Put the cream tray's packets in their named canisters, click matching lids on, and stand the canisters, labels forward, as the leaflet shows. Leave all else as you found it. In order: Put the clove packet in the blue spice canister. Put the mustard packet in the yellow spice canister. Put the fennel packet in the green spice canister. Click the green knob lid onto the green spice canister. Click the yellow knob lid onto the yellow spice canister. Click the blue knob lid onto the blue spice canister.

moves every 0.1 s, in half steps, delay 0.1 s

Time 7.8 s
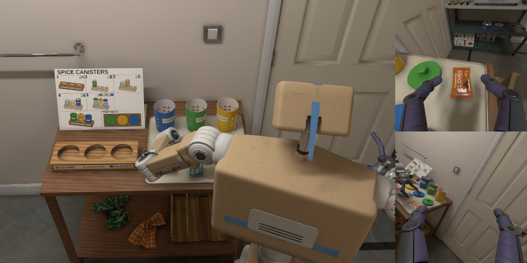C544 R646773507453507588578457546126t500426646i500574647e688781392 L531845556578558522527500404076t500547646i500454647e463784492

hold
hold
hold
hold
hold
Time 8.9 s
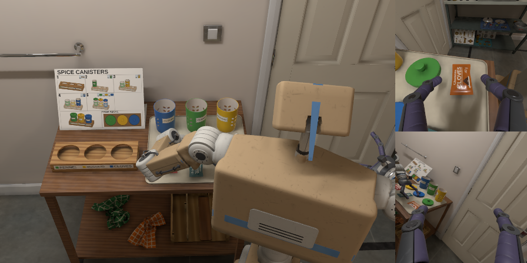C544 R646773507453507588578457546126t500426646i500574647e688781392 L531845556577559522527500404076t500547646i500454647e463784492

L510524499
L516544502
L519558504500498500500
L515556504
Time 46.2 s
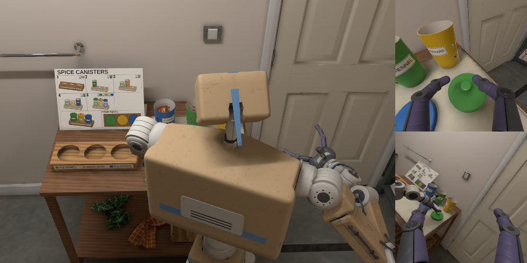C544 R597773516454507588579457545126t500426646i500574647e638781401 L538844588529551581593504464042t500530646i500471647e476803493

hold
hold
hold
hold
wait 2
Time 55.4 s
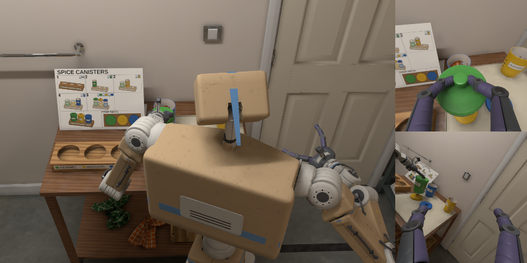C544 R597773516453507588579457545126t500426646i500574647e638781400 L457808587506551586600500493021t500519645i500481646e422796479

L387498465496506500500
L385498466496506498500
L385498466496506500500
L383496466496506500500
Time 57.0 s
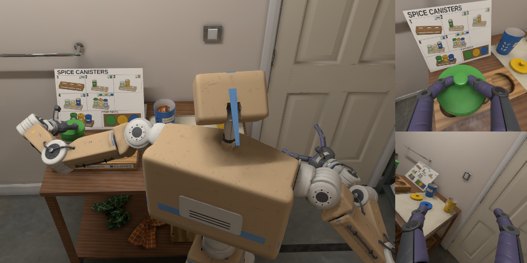C544 R597773516454507588579457545126t500426646i500574647e638780401 L364808570522562575596499473021t500519645i500481646e390753482

L458498513494502503500e496450584
L473494505496500504500
L486494500
hold
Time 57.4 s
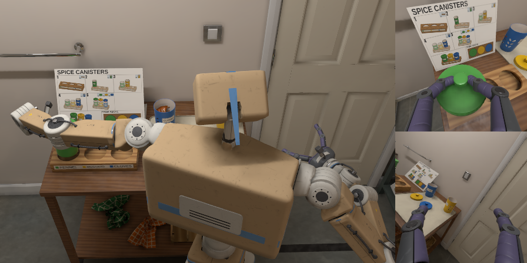C544 R597773516454507588579457545126t500426646i500574647e638780400 L357808572523564573596499471021t500519645i500481646e390746495

L500496496
L502496496500500502500
hold
hold
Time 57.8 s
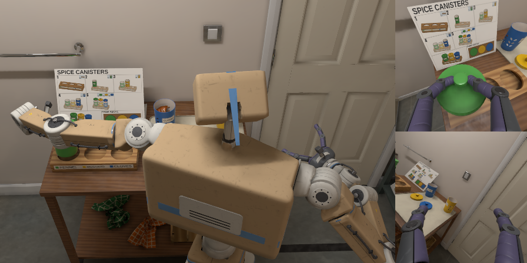C544 R597773516454507588579457545126t500426646i500574647e638780400 L357808572522565573596500471021t500519645i500481646e390746494

hold
L502500498
L504506498
L504510498498500500500
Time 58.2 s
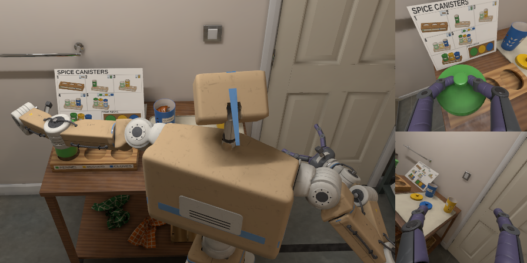C544 R597773516454507588579457545126t500426646i500574647e638780400 L357809572522565573596500471021t500519645i500481646e390746495

L506512499
L505508505
L504506504502500500500
L500504496508500499500
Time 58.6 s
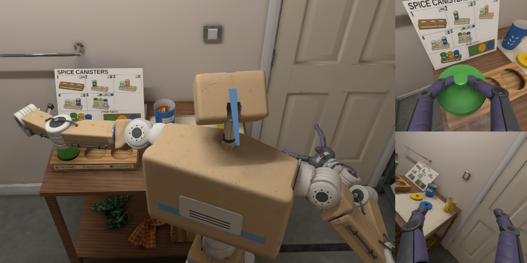C544 R597773516454507588579457545126t500426646i500574647e638780401 L358812574522565573596500471021t500519645i500481646e390747496

L498508484515500496500
L495510475519500494500
L493514471519500494500
L495520475515500496500
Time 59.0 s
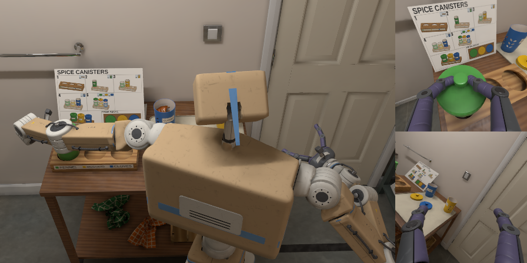C544 R597773516454507588579457545126t500426646i500574647e638780400 L357815570524555580596500471021t500519645i500481646e391752493

L498526482510500497500
L501524490
L501516494
L500508496
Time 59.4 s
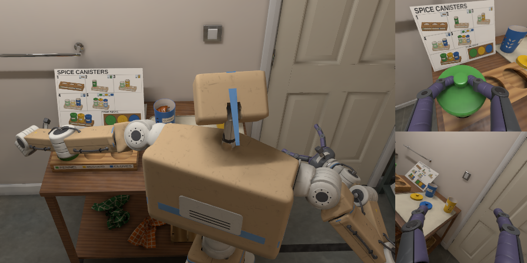C544 R597773516454507588579457545126t500426646i500574647e638780401 L357820568525551582596500471020t500519645i500481646e392756493

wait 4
Lt500481492i500528487
Lt500493498i500510497
Lt500501500i500499500
Lt500503500i500497500
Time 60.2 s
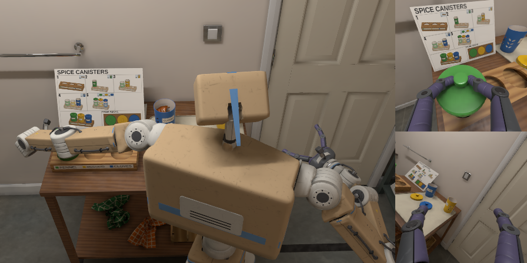C544 R597773516454507588579457545126t500426646i500574647e638780401 L357820567525551582596500471022t500519645i500480646e392757494

Lt500503500i500497500
hold
L500496496t500506500i500494500
L499488492t500509500i500491500
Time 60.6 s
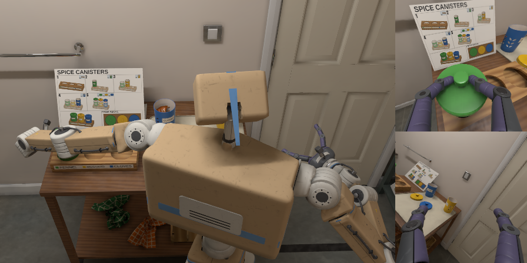C544 R597773516454507588579457545126t500426646i500574647e638780401 L357821568525551582596500471027t500522645i500478646e392757494

L499480488t500510501i500490501
L510472485t500504501i500495501
L524468485500504500500i500499500
L550470490500508500500i500501500
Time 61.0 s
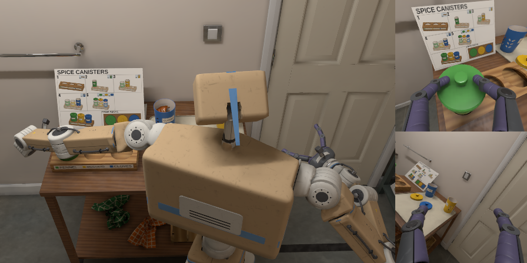C544 R597773516454507588579457545126t500426646i500574647e638780401 L357817565525551582596500471045t500531646i500469647e391754489

L573478498500512500500t500499500
L594490507500516500500
L611502517500518500500e515546453
L618508524500520498500
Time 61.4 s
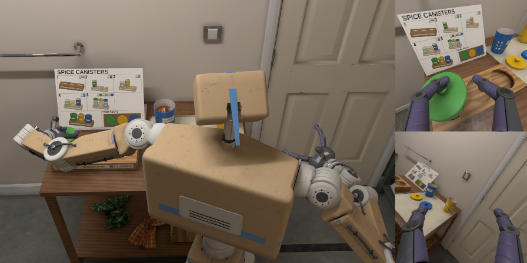C544 R597773516454507588579457545126t500426646i500574647e638780401 L373814566531552579593500463043t500530646i500470647e393762476

L622510524500520498500
L620514524500518498500
L618516524500518498500
L618524524500518500500
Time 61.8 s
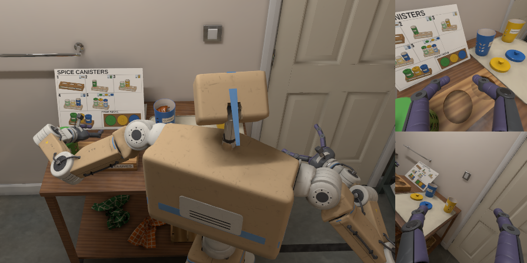C544 R597773516454507588579457545126t500426646i500574647e638781401 L398818572541552575587500451043t500530646i500470647e398772474

L616530522500518500500
L612538521500518498500
L610544521500516498500
L608546523500516500500
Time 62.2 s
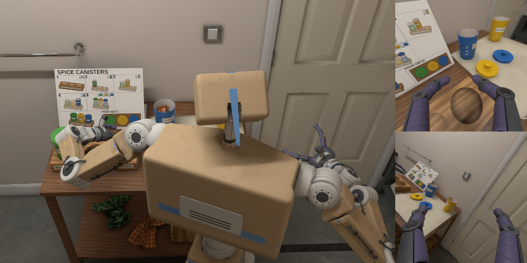C544 R597773516454507588579457545126t500426646i500574647e638781401 L422825577550553569581500441043t500530646i500470647e404780478

L608548523500516500500
L606548520500516500500
L604548520498516500500
L594542519498514500500
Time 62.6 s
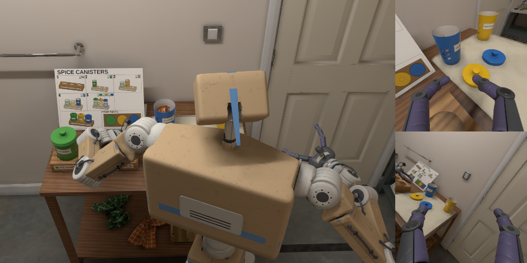C544 R597773516454507588579457545126t500426646i500574647e638781401 L445836582558553562573500432043t500530646i500470647e412787487

L579534515500512500500
L557524509500508500500
L536514504500506500500
L518506500
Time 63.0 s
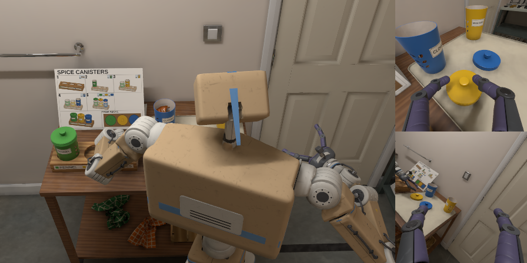C544 R597773516454507588579457545126t500426646i500574647e638780400 L460843585563553557567500426043t500530646i500470647e417790493

hold
hold
hold
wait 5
L504506498
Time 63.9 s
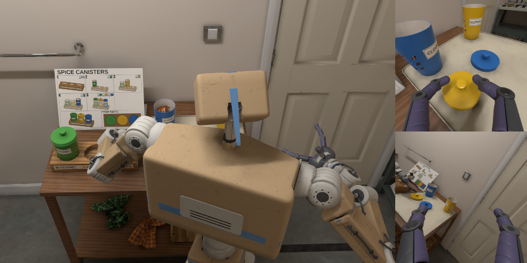C544 R597773516454507588579457545126t500426646i500574647e638780401 L462844585563553556567500426043t500530646i500470647e418791493

L506518501
L507532505
L507542507
L507540507
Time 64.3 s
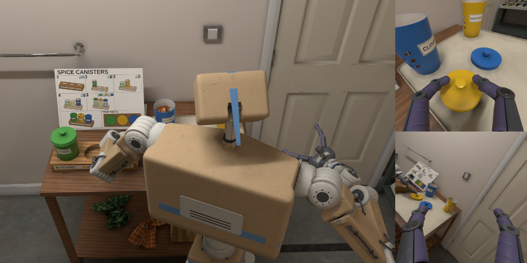C544 R597773516454507588579457545126t500426646i500574647e638780401 L463849586563553556567500425043t500530646i500470647e420791495

L506534503500498500500t500495500i500505500
L502520500
L500510498t500495500i500505500
Lt500494500i500505500
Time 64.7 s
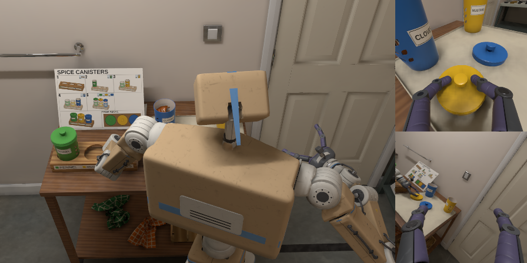C544 R597773516454507588579457545126t500426646i500574647e638780400 L464856587563553557567500426034t500526646i500474647e423793499

Lt500495500i500505500
Lt500495500i500505500
Lt500495500i500505500
Lt500497500i500501500
L498484498t500490496i500514495
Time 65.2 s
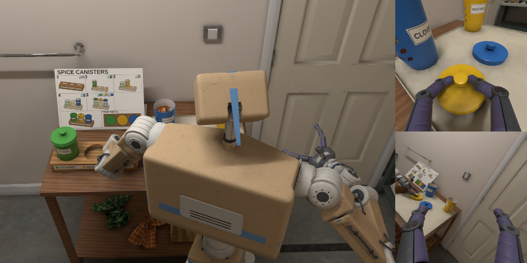C544 R597773516454507588579457545126t500426646i500574647e638780400 L464856587563553557567500426025t500520647i500479647e423793499

L502468498t500482491i500528487
L514446500t500475487i500538480
L530432501502498500500
L558430505502494500500
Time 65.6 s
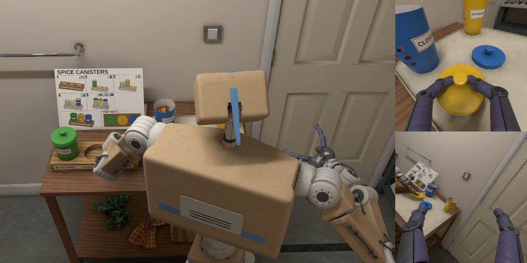C544 R597773516454507588579457545126t500426646i500574647e638780400 L466849587563553557567500426021t500518645i500480646e422793495

L584436508500492500500i500536481
L601440512500492500500e540522503
L607444513500492498500
L611442517502492498500
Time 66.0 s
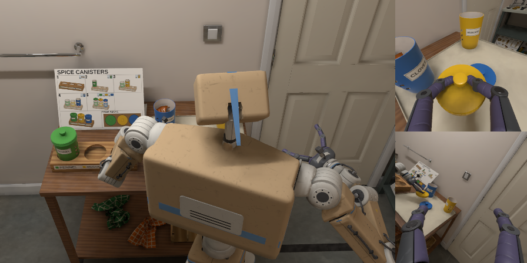C544 R597773516454507588579457545126t500426646i500574647e638781401 L484836590559553561571500430020t500518645i500480646e430798495

L609444519502492498500
L610446521500492500500
L608448523500492500500
L608448525500492500500
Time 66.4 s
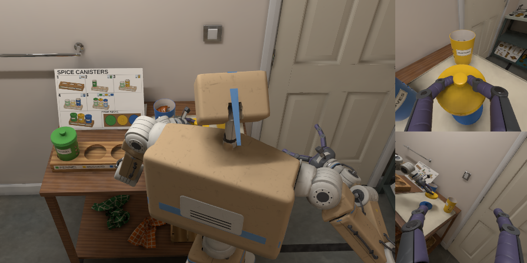C544 R597773516454507588579457545126t500426646i500574647e638781400 L507825595556553564576500434020t500518645i500480646e446801501

L598452522500492500500
L573462515
L545476509502498500500
L520486504
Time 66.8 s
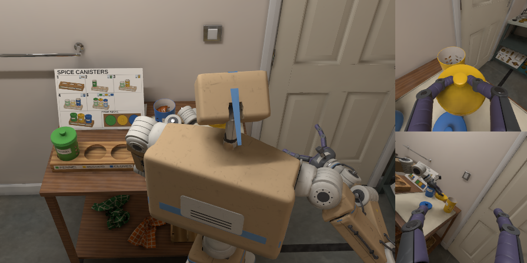C544 R598773516454507588579457545126t500426646i500574647e638780400 L526816599553553566578500438020t500518645i500480646e459800507

hold
hold
hold
hold
L498498498500498500500
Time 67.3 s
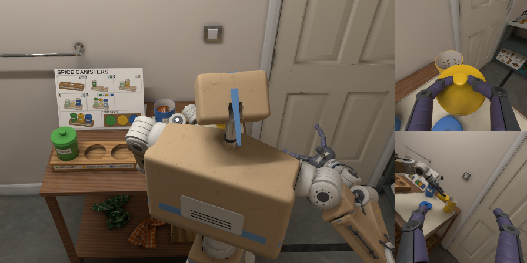C544 R597773516454507588579457545126t500426646i500574647e638780400 L528815600552553567578501438020t500518645i500480646e459800507

L500498502
L502498516502500498500
L508500535505500495500
L515502562509500491500
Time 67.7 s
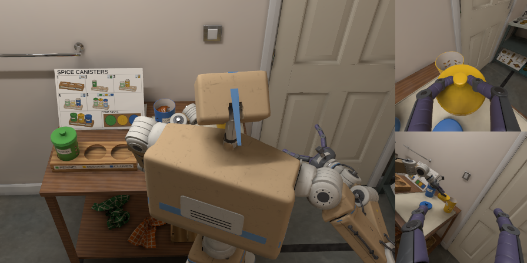C544 R597773516454507588579457545126t500426646i500574647e638780400 L529816604553551568579500439020t500518645i500480646e461799509

L519502581511500489500
L520502587511500489500
L519504581511498491500
L513506560509498493500
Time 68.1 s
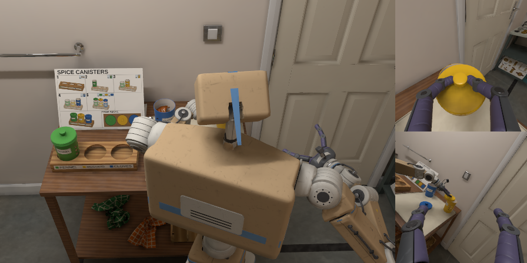C544 R597773516454507588579457545126t500426646i500574647e638780400 L533817622556542571579499439020t500518645i500480646e467792521

L508510535506500497500
L504510517
L505510511
L505506509
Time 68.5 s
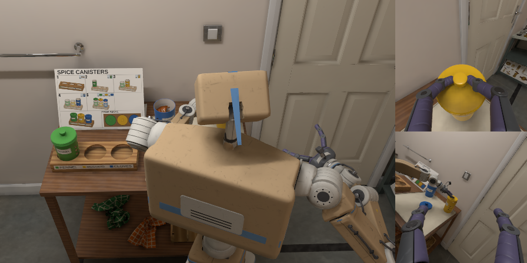C544 R597773516454507588579457545126t500426646i500574647e638780400 L535820627557539572579500438020t500518645i500480646e471788525

L507502509498498502500
L507502509491500505500
L507504509487500511500
L503510506484500512500
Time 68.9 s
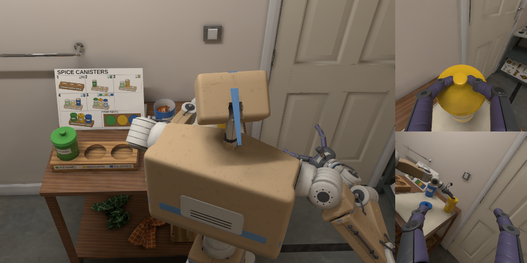C544 R597773516454507588579457545126t500426646i500574647e638780400 L537822630555545570579500439020t500518645i500480646e474784529

L502514502487500511500
L498520498491500507500
L496524496
L493530493
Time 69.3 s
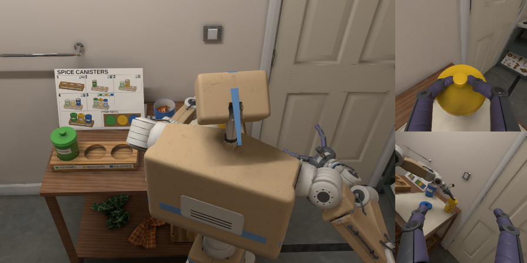C544 R597773516454507588579457545126t500426646i500574647e638780400 L538824630553551568579500439020t500517645i500480646e476780532

L493534493
L493530495
L493524493
L493506493
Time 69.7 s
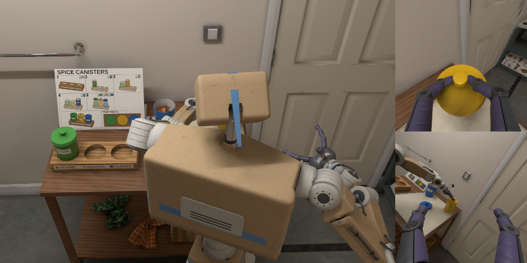C544 R597773516454507588579457545126t500426646i500574647e638781401 L538825630553551568579500439020t500518645i500480645e476779533

L495486493
L495462495e484508498
L495434493e482506500
L496426483
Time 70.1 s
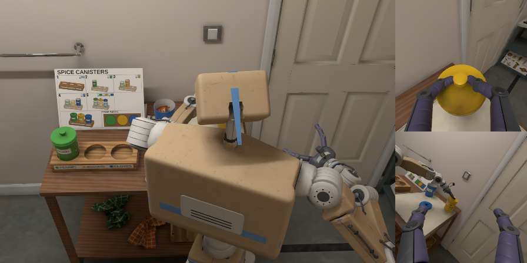C544 R597773516454507588579457545126t500426646i500574647e638781400 L537818630552553567579500439020t500518645i500480646e473782531

L497434471500498500500
L498456445500496500500
L501476420500496500500
L503490402500494498500
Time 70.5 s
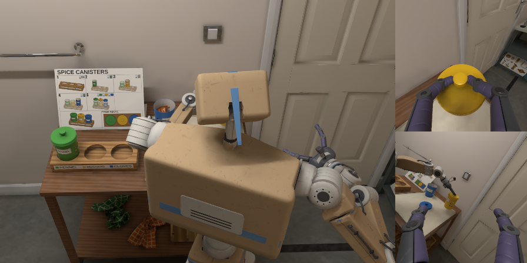C544 R597773516454507588579457545126t500426646i500574647e638780400 L537808619550553568580500441020t500518645i500480646e470789524

L504496398500494498500
L504498416500496500500e477532453
L503498440500496500500
L500500470
